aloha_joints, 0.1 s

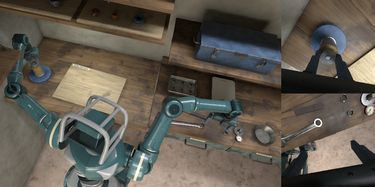R joints 132 3 105 76 46 87 108, 391 -545 1073, 0 0 -100, 0 -100 0, 110. L joints 123 74 -106 55 87 -108 -167, 399 643 1013, -1 1 -100, 56 -83 -1, 37. Torso joints 304. Base. Camera -185 -211 2096, 50 11 -86, 34 -94 8
[2.145, 1.293, -1.852, 0.962, 1.527, -1.885, -2.912, 0.34, 2.301, 0.052, 1.825, 1.320, 0.795, 1.521, 1.886, 1.00, 0.304, 0.000, 0.000, 0.000]

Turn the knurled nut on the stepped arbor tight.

[2.144, 1.290, -1.853, 0.962, 1.526, -1.892, -2.911, 0.43, 2.301, 0.052, 1.825, 1.320, 0.795, 1.521, 1.886, 1.00, 0.304, 0.000, 0.000, 0.000]
